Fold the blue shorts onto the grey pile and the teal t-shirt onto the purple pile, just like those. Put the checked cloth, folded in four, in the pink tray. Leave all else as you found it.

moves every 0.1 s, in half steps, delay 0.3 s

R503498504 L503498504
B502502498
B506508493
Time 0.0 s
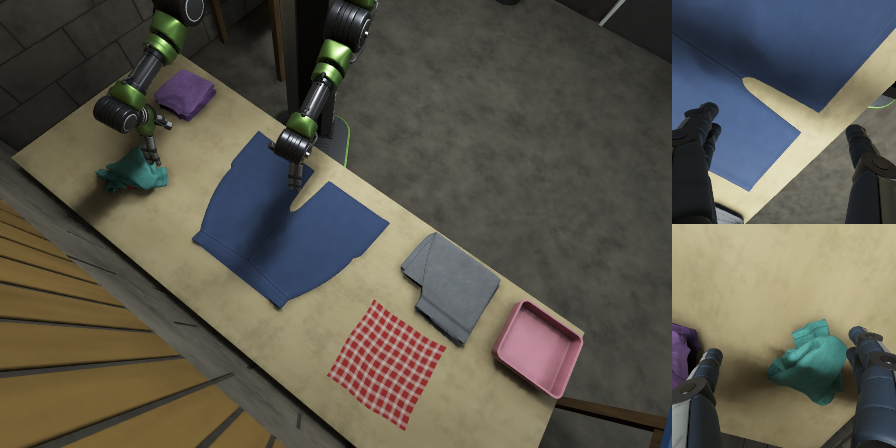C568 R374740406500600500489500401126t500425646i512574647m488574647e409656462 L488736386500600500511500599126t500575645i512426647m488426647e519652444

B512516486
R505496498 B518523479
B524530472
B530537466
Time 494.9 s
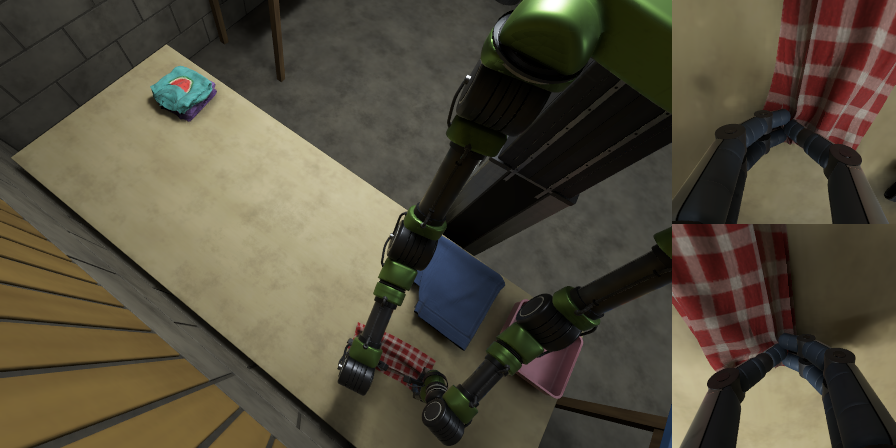C568 R538772246496600493449492414000t500495644i512503646m488504646e565690313 L587772221497600493537508593000t500508645i512498646m488497647e645692268

R512462526473500516500 L513462515472508513500
R514462527473500516500 L514462518472508513500
R516462527474500517500 L514462518473508511500
R516462527475502515500 L516462518474508512500
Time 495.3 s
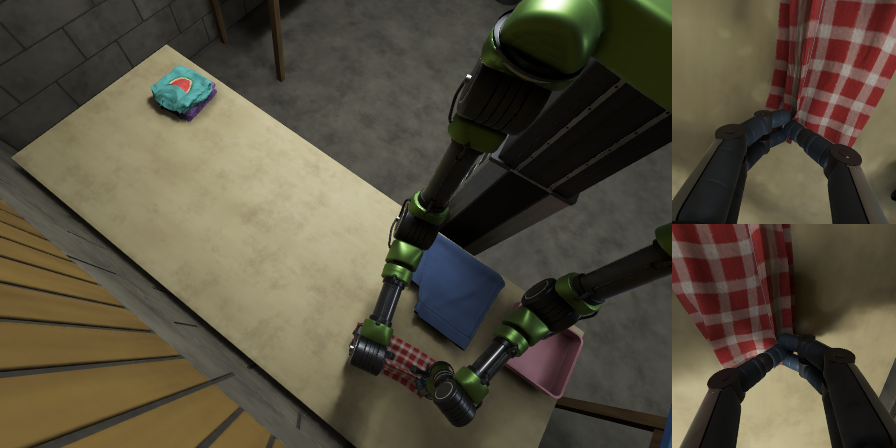C568 R540766249487596477452474417000t500495644i512503645m488504646e572697329 L589766223488596476539527588000t500508645i512498646m488497647e655697278

R515462529478502514500 L516464518475508510500
R517466530481502513500 L517466521480508510500
R519468531484502510500 L517468521482508509500
R519468531484504510500 L518468522483508508500
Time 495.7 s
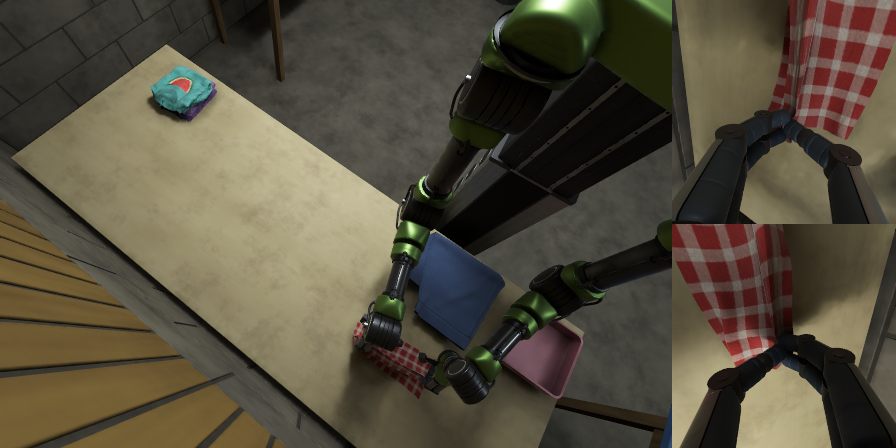C568 R542759253478590463454457422000t500495644i512503645m488504646e578700343 L591759226480590462541543580000t500508645i512498646m488497647e665700287

R519468531485504508500 L518468522483506508500
R518468533484504510500 L518468522485506508500
R519468531484502510500 L518468522485506508500
R520470534485504508500 L518470522485508508500
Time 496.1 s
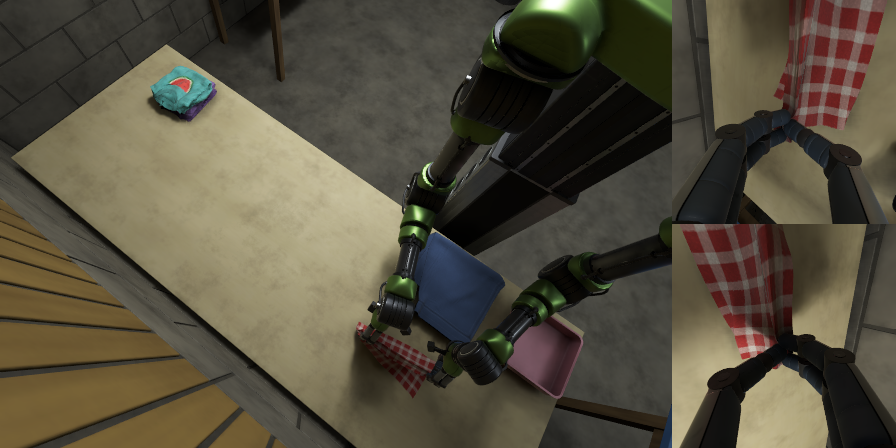C568 R545753258472584454456446428000t500495644i512503645m488504646e582701354 L593753229473584453542554573000t500508645i512498646m488497647e673701294

R520470534487504509500 L520472523486506507500
R521472534488504507500 L519472525488506507500
R522474533489504508500 L518474524489504508500
R518478528490504506500 L517478519490504506500
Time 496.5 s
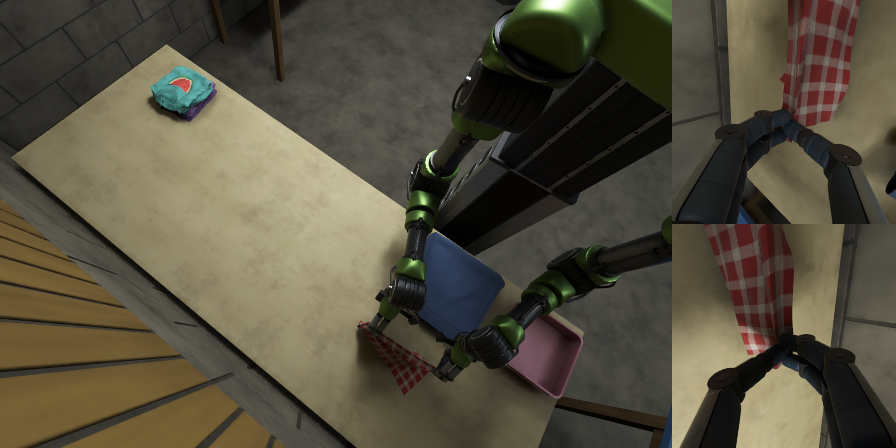C568 R549747263466578447458437434000t500495644i512503645m488504646e585700365 L596747233466578447542563566000t500508645i512498646m488497647e680701299

R514484522493504506500 L513484515
R507490514 L509490509495502502500
hold
R501500503
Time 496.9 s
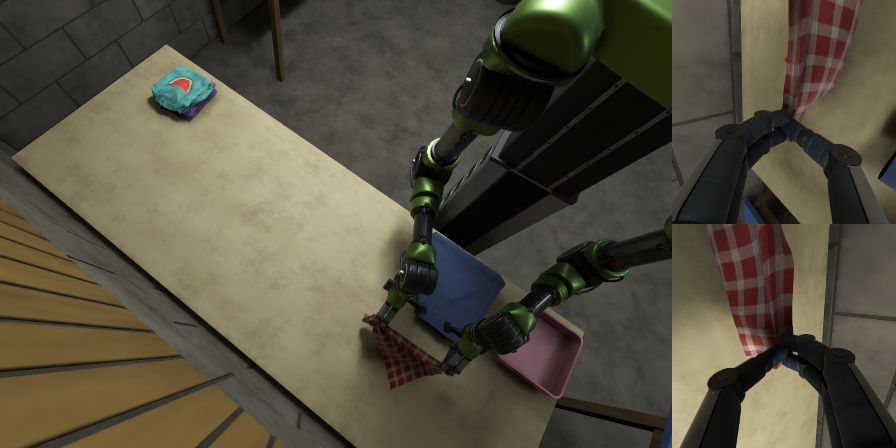C568 R552742268462573443460431440000t500495644i512503645m488504646e586699374 L599742237461573443540569560000t500508645i512498646m488497647e687700302

hold
hold
hold
R499494502499500502500 L503494499
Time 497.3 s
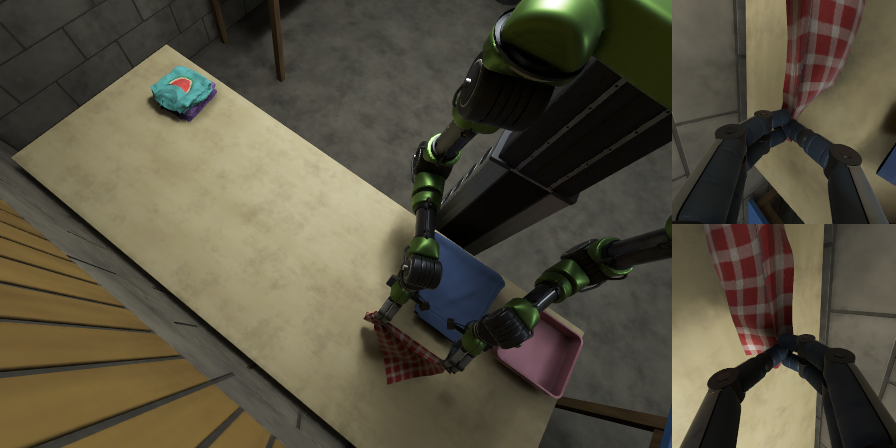C568 R553741269461572442460430441000t500495644i512503645m488504646e586699375 L599741238460571442540570559000t500508645i512498646m488497647e688700303

R497486501496500503500 L501486498497500501500
R498474499494500504500 L501474498494500504500
R496466498493500506500 L500466496491500505500
R496460498493500506500 L500460496491498505500
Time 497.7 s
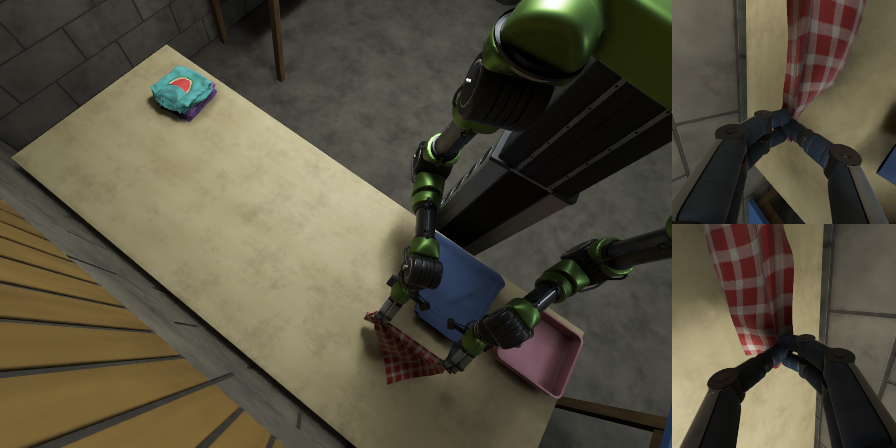C568 R553740269460571442460429441000t500495644i512503645m488504646e586699375 L599740238460571442540570559000t500508645i512498646m488497647e688700303

R496460500492500507500 L500460496491498505500
R496466500493500506500 L502466496493498506500
R496474500494502504500 L501474498494500504500
R497486501496502503500 L501486498
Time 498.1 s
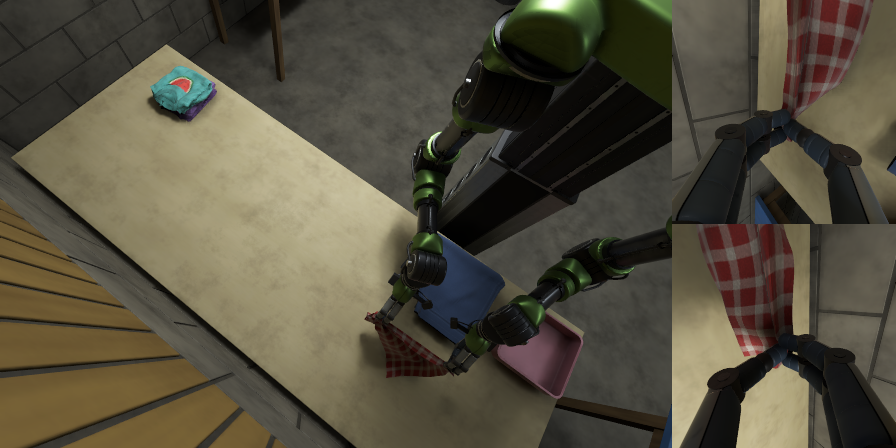C568 R552734268458567438463426445000t500495644i512503645m488504646e586698376 L599734237458567439538575555000t500508645i512498646m488497647e689700303

hold
hold
hold
hold
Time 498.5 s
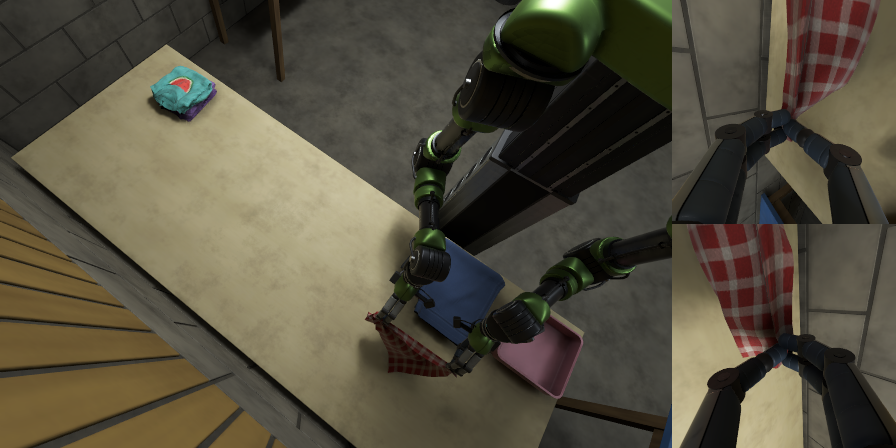C568 R552730268457564437464423447000t500495644i512503645m488504646e586698377 L598730237456564437536577553000t500508645i512498646m488497647e690700303

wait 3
R499500502 L503500499
R499492502e501490498 L503492499e502490501
R499476502e501476498 L503478499e502476501
R499460502e501460498 L504460500e502460501
R499446502e501452498 L504446500e500452500
R499440502e502450496 L504440500e498448499
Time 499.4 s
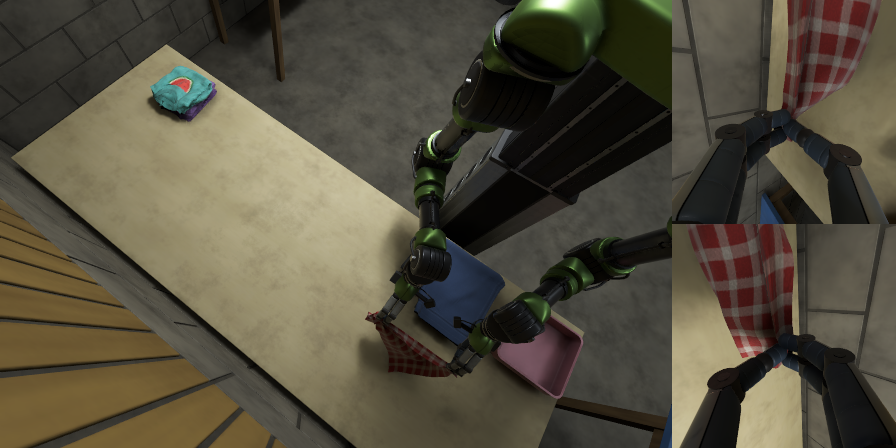C568 R552728268457564437464423447000t500495644i512503645m488504646e586697377 L598728236456564437536577553000t500508645i512498646m488497647e690698303

R499440502e502450496 L503442499e498448499
R499446502e501450498 L503448499e498448499
R499452502e500448500 L503452499e500448500
R499452502e500448500 L503450499e500448500
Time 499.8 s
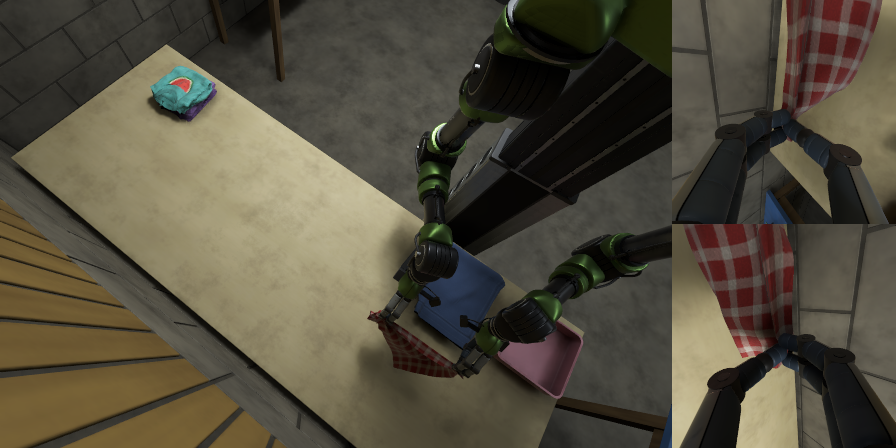C568 R552718268457564437464423447000t500495644i512503645m488504646e586688377 L598718237456564437536577553000t500508645i512498646m488497647e690689303

R499452502e500448500 L503450499e500448500
R498450504e501448498 L503448499e500448500
R498450504e500448500 L503450499e500448500
R499454502e502448501 L503454499e502448501
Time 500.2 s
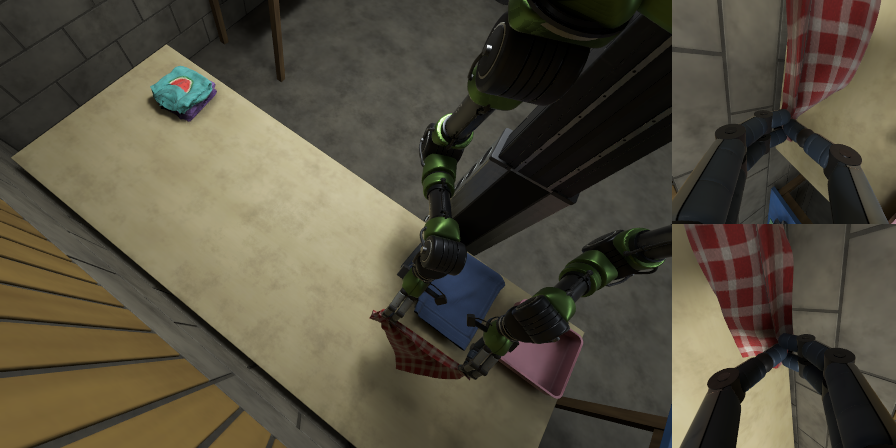C568 R552709268457564437464423447000t500495644i512503645m488504646e586679377 L598709236456564437536577553000t500508645i512498646m488497647e690680303

R499464502e501448503 L503464499e504448502
R499480502
hold
hold
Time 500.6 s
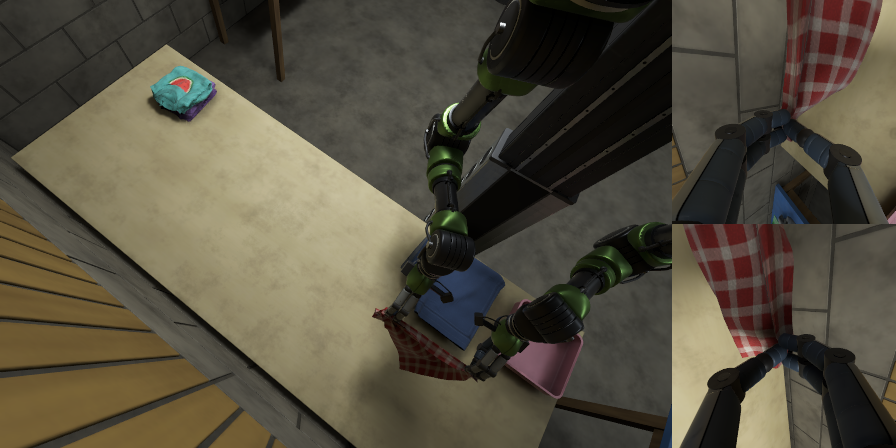C568 R552700268457564437464423447000t500495644i512503645m488504646e586669377 L598700236456564437536577553000t500508645i512498646m488497647e690671303

hold
hold
hold
hold
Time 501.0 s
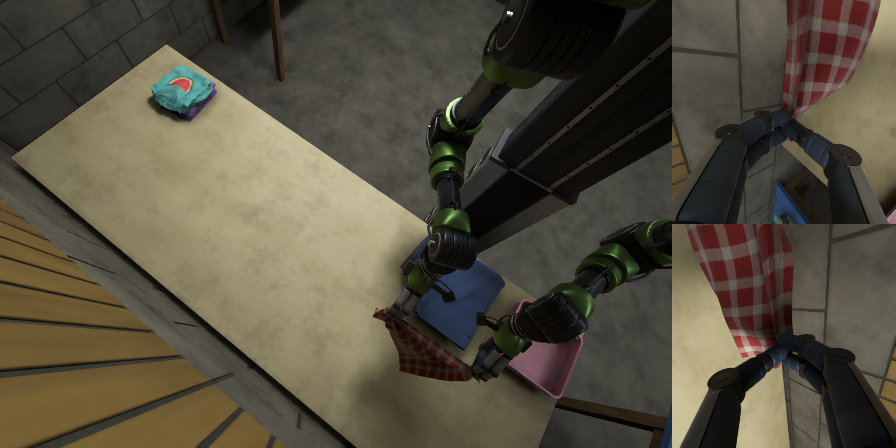C568 R552699268457564437464423447000t500495644i512503645m488504646e586667377 L598700236456564437536577553000t500508645i512498646m488497647e690669304

hold
hold
Rt500508495i500496496m500507499
hold
Ri500495496m500508500
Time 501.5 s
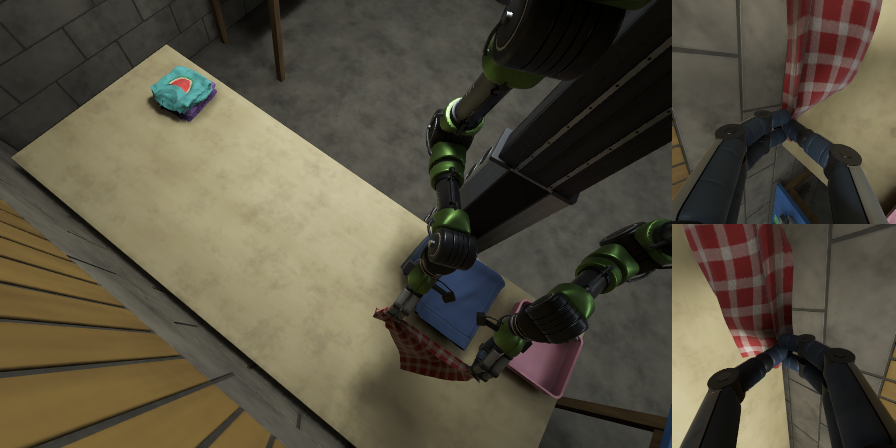C568 R552699268457564437464423447000t500495644i512503645m488504646e586667377 L598700236456564437536577553000t500508645i512498646m488497647e690669304

Ri500492495m500509501
Ri500491494
hold
Ri500490494
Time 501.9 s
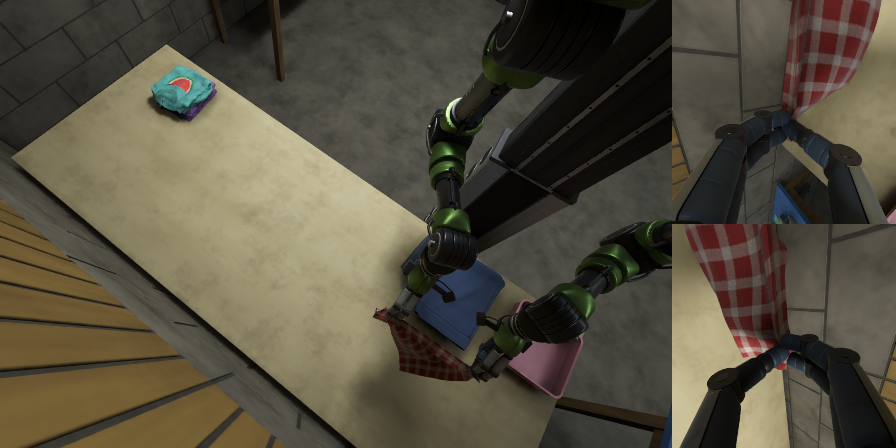C568 R552699268456564437464423447000t500496643i512505644m488511646e586667377 L598700236456564437536577553000t500508645i512498646m488497647e690669304

hold
Ri500489493
hold
hold
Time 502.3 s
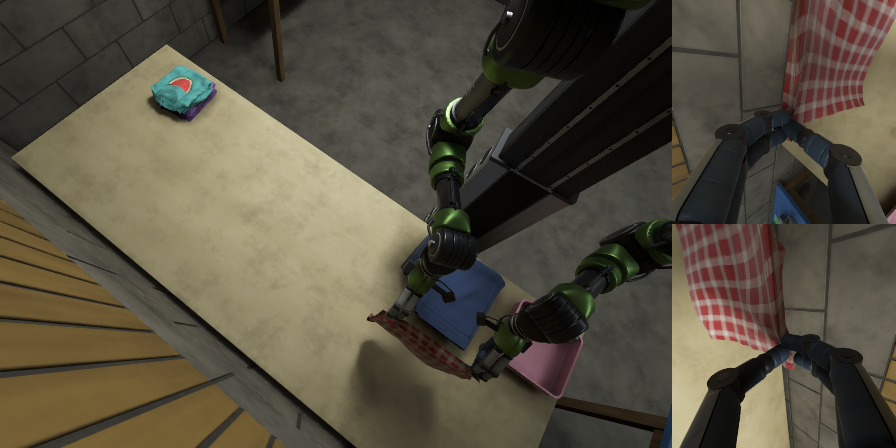C568 R552699268456564437464423447000t500497642i512506643m488517647e586667377 L598699236456564437536577553000t500508645i512498646m488497647e690669304

hold
hold
hold
hold
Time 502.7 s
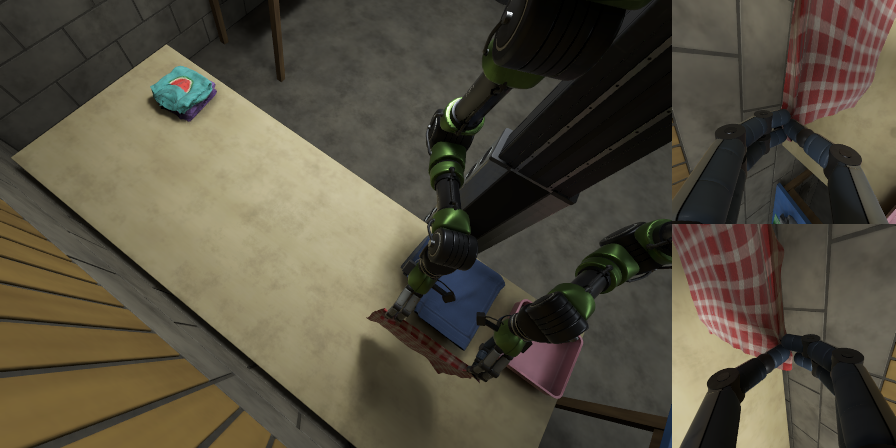C568 R552699268456564437464423447000t500497642i512506643m488517647e586667377 L598699236456564437536577553000t500508645i512498646m488497647e690669304

hold
hold
hold
hold
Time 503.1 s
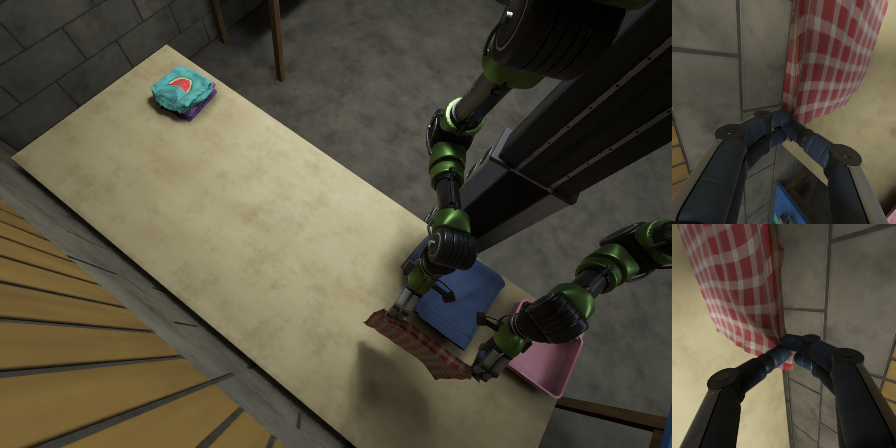C568 R552699268456564437464423447000t500497642i512506643m488517647e586667377 L598699236456564437536577553000t500508645i512498646m488497647e690669304

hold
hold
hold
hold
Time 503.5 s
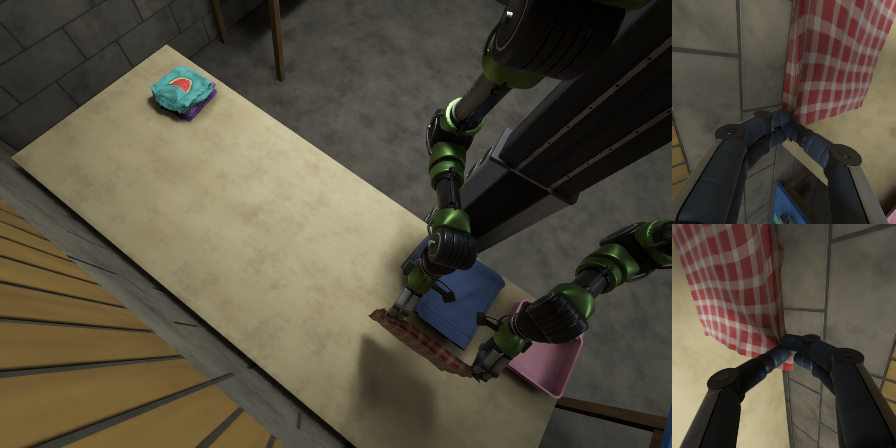C568 R552699268456564437464423447000t500497642i512506643m488517647e586667377 L598699236456564437536577553000t500508645i512498646m488497647e690669304

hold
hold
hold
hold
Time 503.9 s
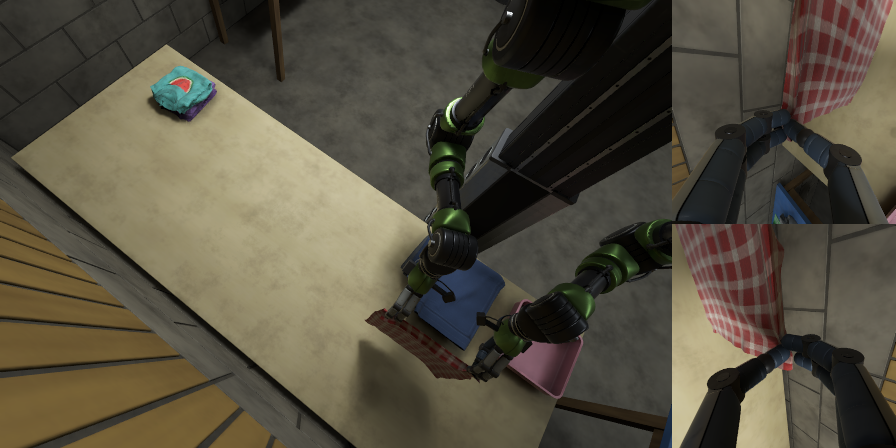C568 R552699268456564437464423447000t500497642i512506643m488517647e586667377 L598699236456564437536577553000t500508645i512498646m488497647e690669304

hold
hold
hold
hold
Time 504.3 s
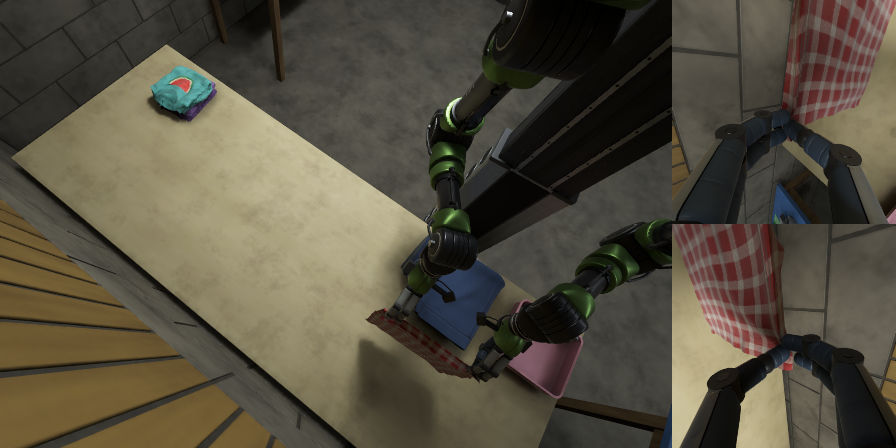C568 R552699268456564437464423447000t500497642i512506643m488517647e586667377 L598699236456564437536577553000t500508645i512498646m488497647e690669304

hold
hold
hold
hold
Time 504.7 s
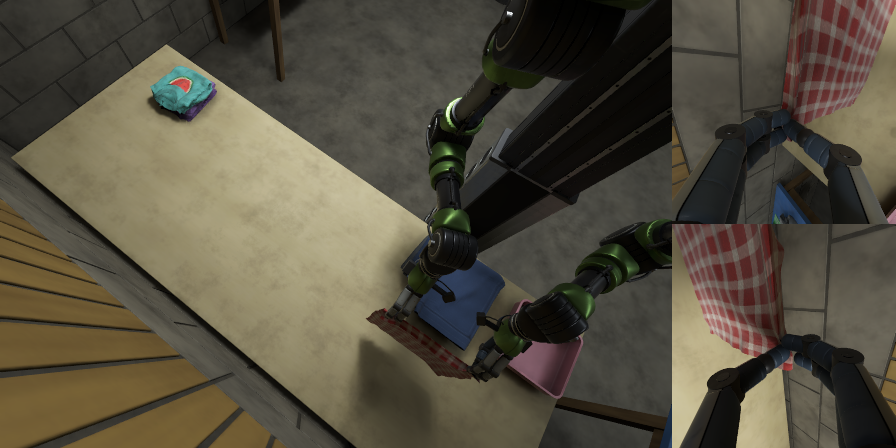C568 R552699268456564437464423447000t500497642i512506643m488517647e586667377 L598699236456564437536577553000t500508645i512498646m488497647e690669304

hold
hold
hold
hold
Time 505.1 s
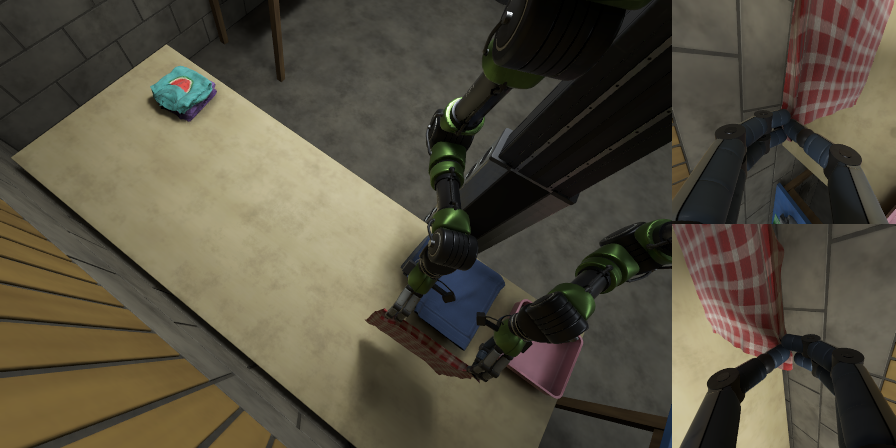C568 R552699268456564437464423447000t500497642i512506643m488517647e586667377 L598699236456564437536577553000t500508645i512498646m488497647e690669304

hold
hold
R497502501 L503500499
R494500495 L498500495
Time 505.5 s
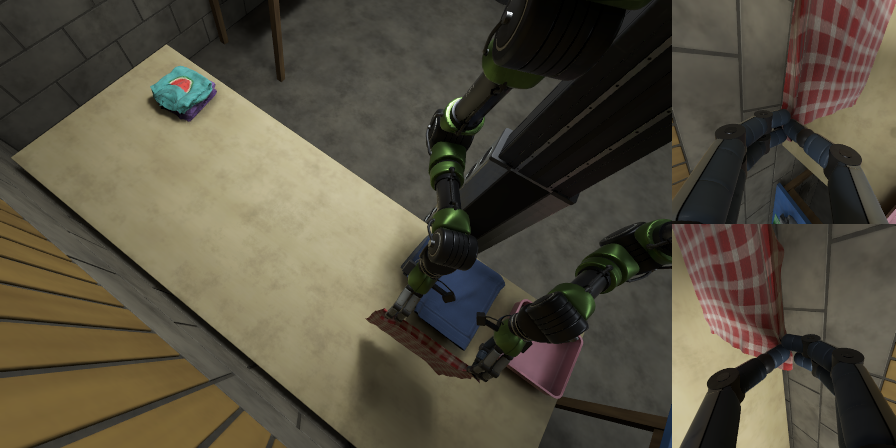C568 R552699268456564437464423447000t500497642i512506643m488517647e586667377 L598699236456564437536577553000t500508645i512498646m488497647e690669304

R488498488 L493498486
R482494478 L486496473
R477492469 L481492465
R473490463 L477490460
R471492462 L475490459
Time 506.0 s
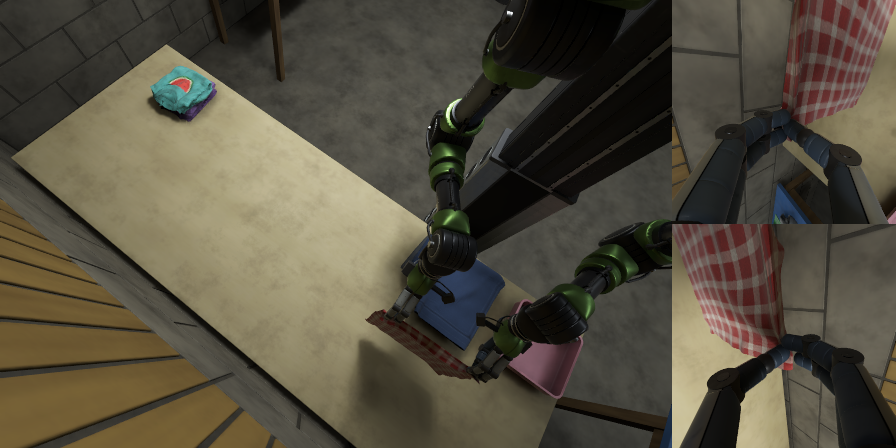C568 R551699267456564437464423447000t500497642i512506643m488517647e586668375 L597699235456564437536577553000t500508645i512498646m488497647e688669303

R471490462 L475490459
R471490462 L477490460
R471488462 L477490460
R472490465 L477490460
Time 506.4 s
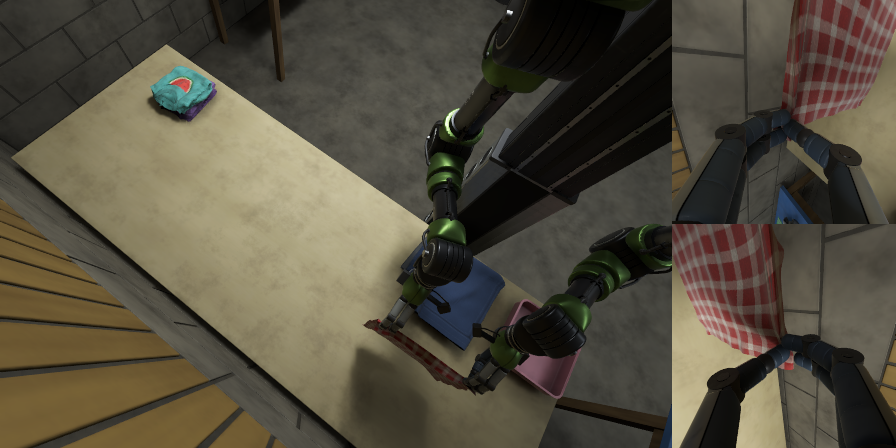C568 R546697260456564437464423447000t500497642i512506643m488517647e585670366 L593697228456564437536577553000t500508645i512498646m488497647e680670299

R471490464 L478490458
R471490462 L478488458
R471490462 L478490458
R471488462 L477490460
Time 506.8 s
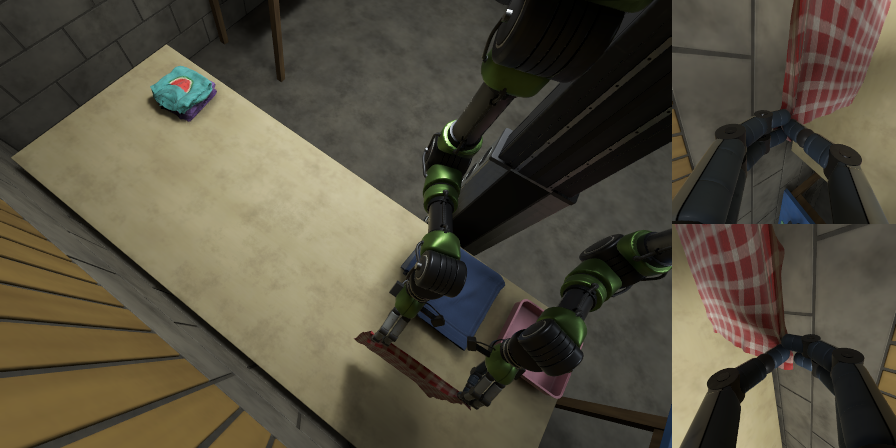C568 R542695253457564437464423447000t500497642i512506643m488517647e583670358 L588695222456564437536577553000t500508645i512498646m488497647e673670294

R471488464 L475488459
R471488464 L477488460
R471490464 L478488458
R473490463 L479490459
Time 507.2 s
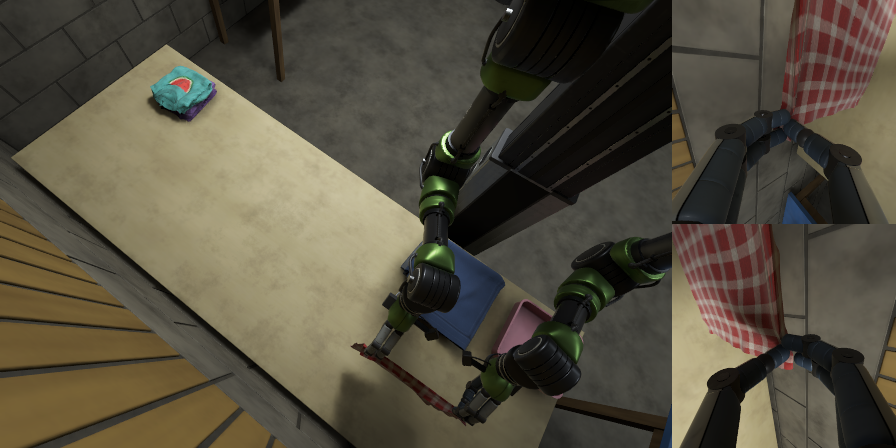C568 R537693246457564437464423447000t500497642i512506643m488517647e580670350 L584694215456564437536577553000t500508645i512498646m488497647e667670289

R475490468 L481490465
R480492477 L486494473
L494496484
R495498497
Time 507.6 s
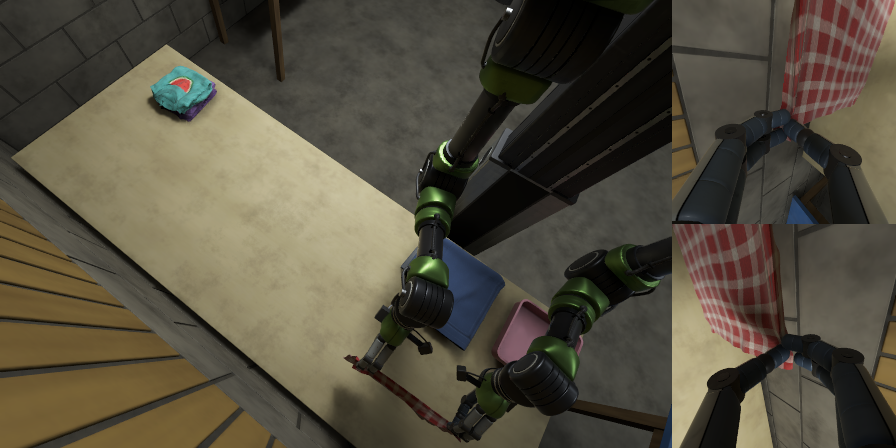C568 R532692239457564437464423447000t500497642i512506643m488517647e577670342 L579692208456564437536577553000t500508645i512498646m488497647e661669284

L504498497
hold
hold
R497500501503500499500
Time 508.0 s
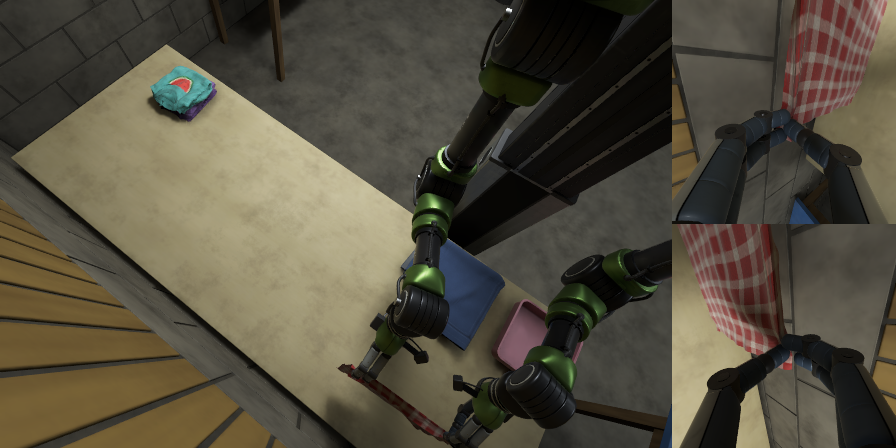C568 R531691237457564437464423447000t500497642i512506643m488517647e577669340 L577691205456564437536577553000t500508645i512498646m488497647e660668283

R497506501e496506494 L504508497e497506496
R497520501e497520496 L504522497e496520498
R498540504500500500500e498536499 L503540499e498536499
R498556504e499546502 L503556499e500546500
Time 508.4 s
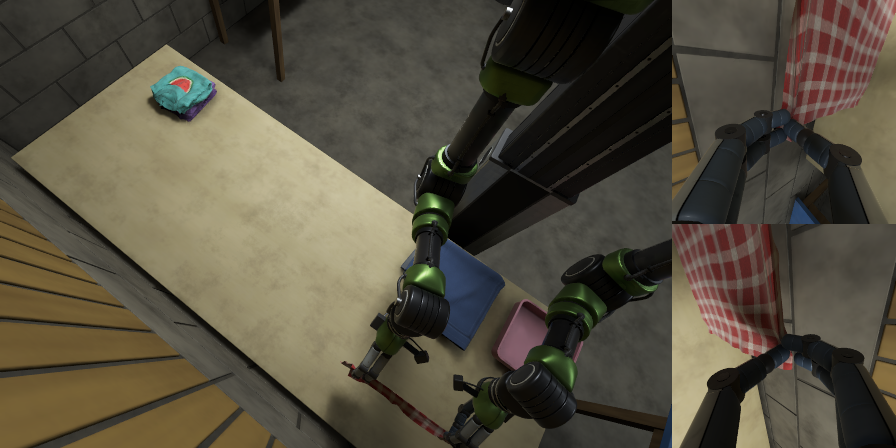C568 R531691237457564437464423447000t500497642i512506643m488517647e576669340 L577691205456564437536577553000t500508645i512498646m488497647e659668283

R498562504e499550502 L503560499e500550500
R498558504e500550500 L503558499e500550500
R496552503e499550497 L504552500e498550499
R496550503e499550497 L504550500e498550499
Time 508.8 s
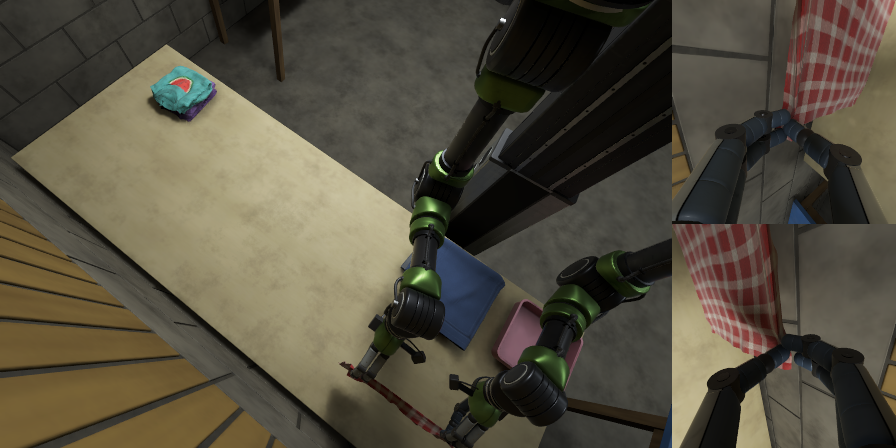C568 R531698237457564437464423447000t500497642i512506643m488517647e577677340 L577698205456564437536577553000t500508645i512498646m488497647e660676283

R499548502e498550495 L505546498e497550496
R499538502e497550492 L504536497e494550495
L504520497
hold
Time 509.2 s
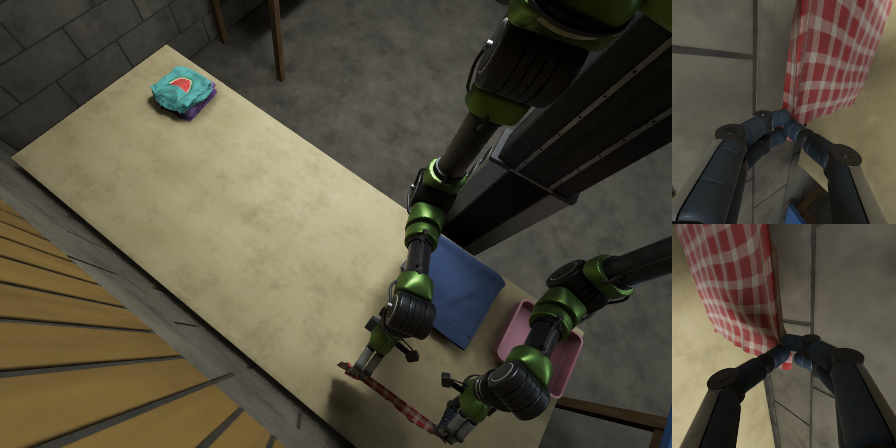C568 R530707237457564437464423447000t500497642i512506643m488517647e577683340 L577707205456564437536577553000t500508645i512498646m488497647e660682283

hold
hold
hold
hold
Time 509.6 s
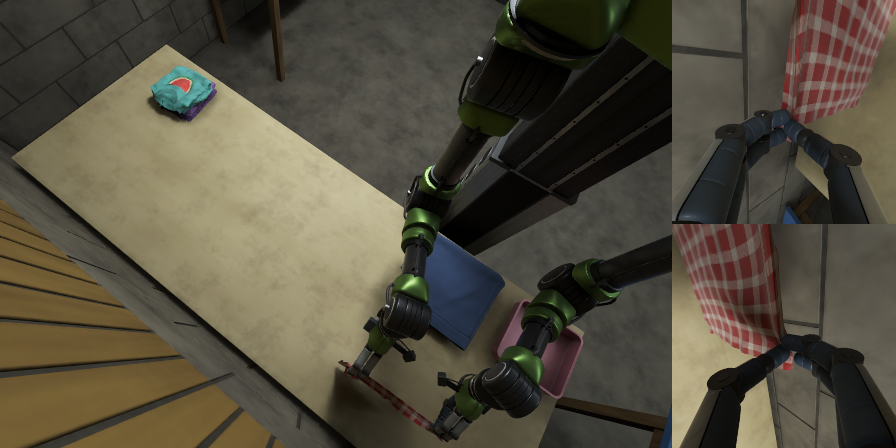C568 R531711237457564437464423447000t500497642i512506643m488517647e576690340 L577711205456564437536577553000t500508645i512498646m488497647e659689283

hold
hold
hold
hold
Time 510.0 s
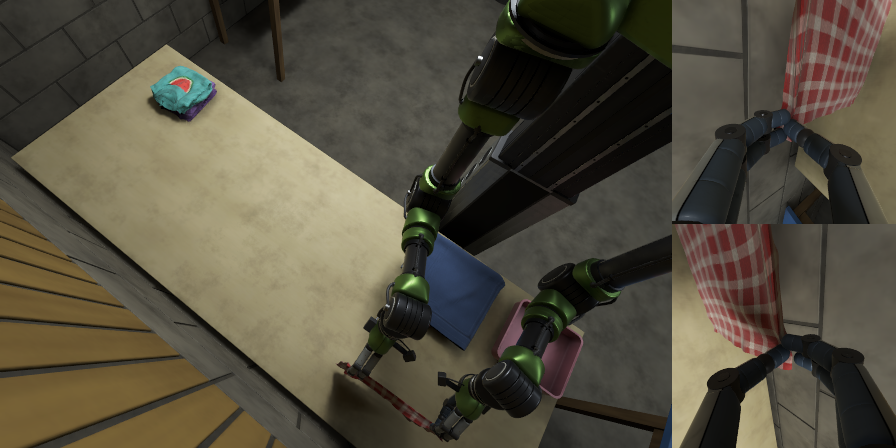C568 R531711237457564437464423447000t500497642i512506643m488517647e576690340 L577711205456564437536577553000t500508645i512498646m488497647e659689283

hold
hold
R502504510 L507504503
R506508516 L513508510
R512514526 L517514519
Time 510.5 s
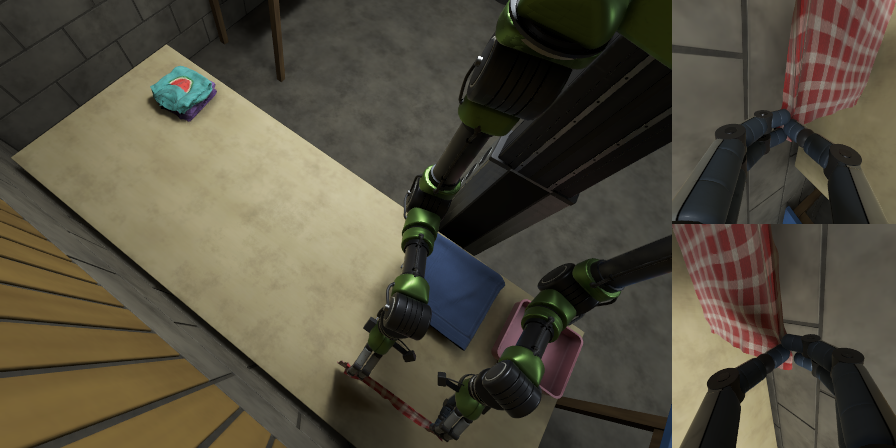C568 R531711237457564437464423447000t500497642i512506643m488517647e576690340 L577711205456564437536577553000t500508645i512498646m488497647e659689283

R517518530 L523518526498498499500
R519522535 L526522530
R519522535 L528524531
R519524535502500501500 L526526530501498498500
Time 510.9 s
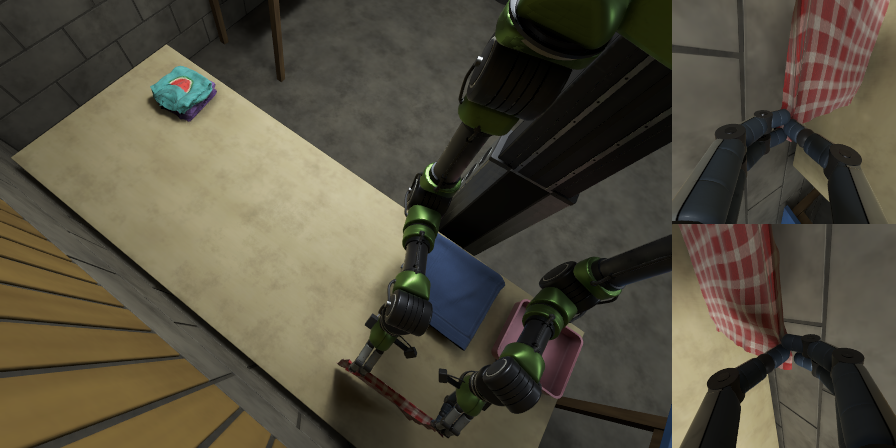C568 R533713240457564437464423447000t500497642i512506643m488517647e578690344 L579713208456564437536577553000t500508645i512498646m488497647e662689285

R518526533 L525528527504498497500
R516530532504502500500 L523528526
R515530529505502498500 L523530526504500495500
R517530530506502496500 L523532526504500495500
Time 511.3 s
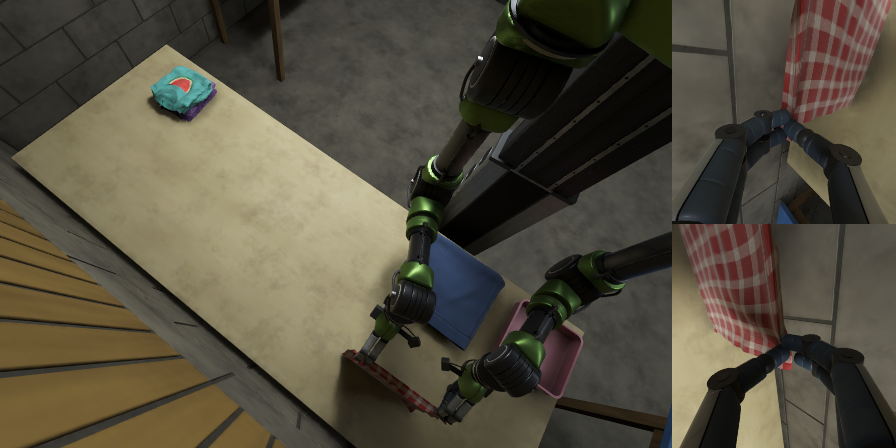C568 R536717246457564437464424447000t500497642i512506643m488517647e581691350 L583717214457564437536577553000t500508645i512498646m488497647e667690290

R517530530506500496500 L523532526
R516532532 L523532526504498495500
R515532529505500498500 L523532526504498495500
R517532530 L521532525
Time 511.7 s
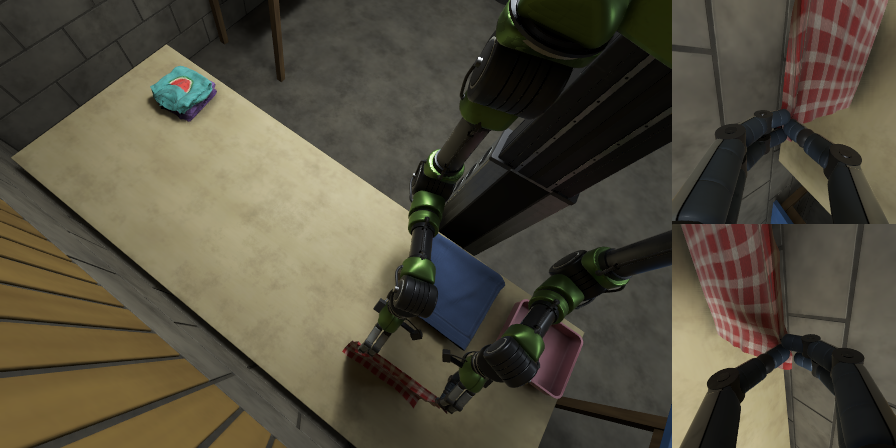C568 R540722250458567439462426445000t500497642i512506643m488517647e582691355 L586723218458567438538575555000t500508645i512498646m488497647e672691293

R515532529506500496500 L521532525504500497500
R516532532 L521532525506500496500
R517532530506500496500 L523532526506500496500
R517532530507502494500 L524532524507500494500
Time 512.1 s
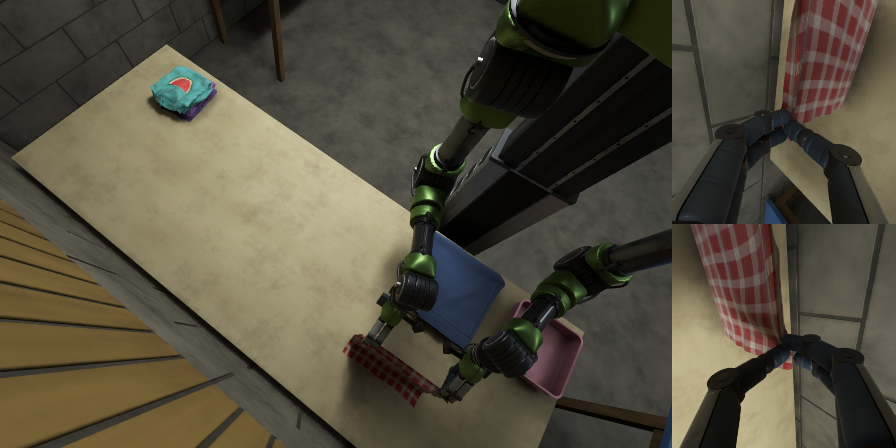C568 R543728255459569440462428443000t500497642i512506643m488517647e583691360 L590728223460569439539573557000t500508645i512498646m488497647e675691295

R517532530510502494500 L523532526508500493500
R515532529512500493500 L521532525511498492500
R515532529512500493500 L521532525511498490500
R515532529512500493500 L522534524513498491500
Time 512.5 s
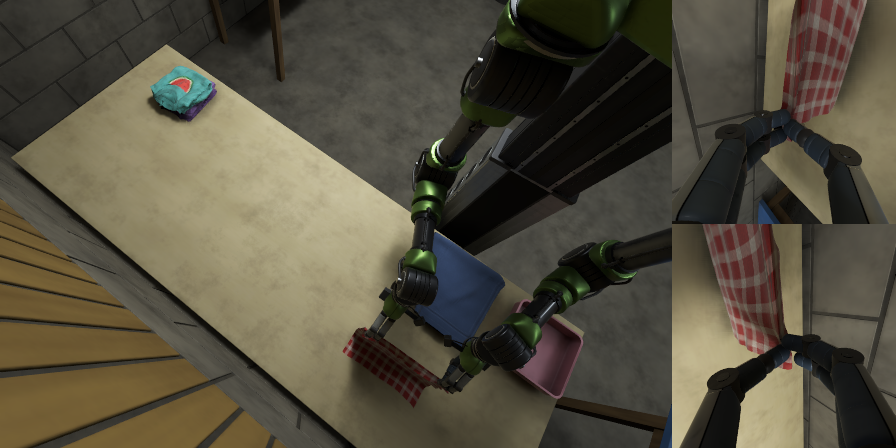C568 R546733260461572443459431440000t500497642i512506643m488517647e584690364 L593733228461572443541569559000t500508645i512498646m488497647e679691298

R517532530512500493500 L524532524511500490500
R517530530512500493500 L523532526511500492500
R517532530512500493500i500488493 L523532526511500492500
R517532530512500493500 L523534526512500493500
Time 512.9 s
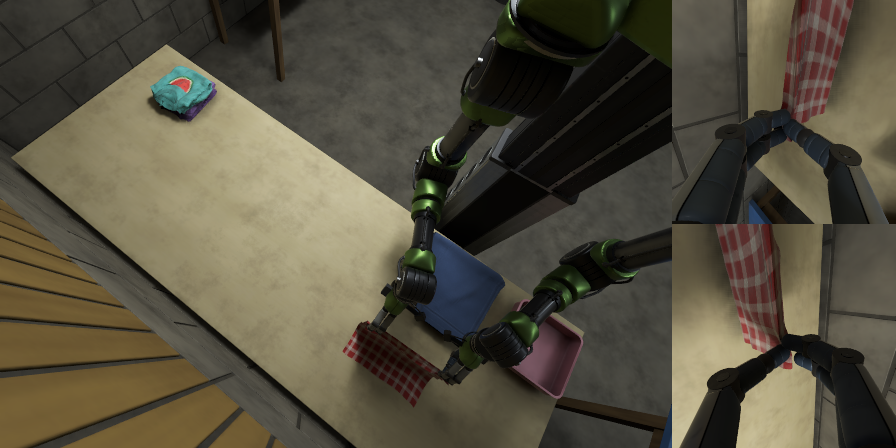C568 R549739264464578448456437436000t500497642i512506643m488517647e585690365 L596739232465578448544563564000t500508645i512498646m488497647e679691298

R515532529512500493500 L522532524512500493500
R512526526510500494500 L519528520511500492500
R509520519507502494500 L515520516508498493500
R505512513 L511514510
